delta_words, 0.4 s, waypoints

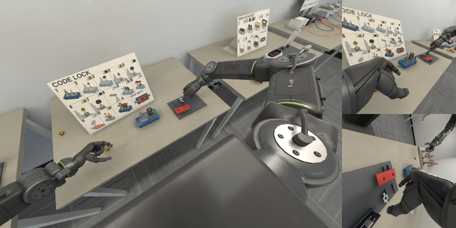R 100 536 504, -29 87 39, -69 9 -72, 38, tips 13 5 105, 13 74 105, 6 37 63, -8 33 56, -18 33 50. L -254 494 150, 75 64 15, 19 0 -98, 25, tips 13 -14 104, 13 -66 106, 5 -36 62, -9 -34 56, -18 -33 50. Base. Camera 618, 0 83 56, 100 0 0

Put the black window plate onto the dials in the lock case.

R right 42 up 5 away 52 tipaway 2 cw 14 tipleft 8 close 1t500500500i500500500m500500500r501500500l500500499 L right 0 tipaway 0 open 1t500500500m500500500r500500499l500500500 B500500500
